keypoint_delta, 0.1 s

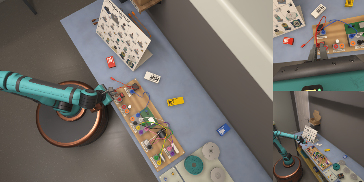R -145 1095 254, 47 81 35, 59 1 -81, 11. Base. Camera 1268, -1 97 23, 100 1 0

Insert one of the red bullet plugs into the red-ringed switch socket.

R503567483521495488506494504 B500500500
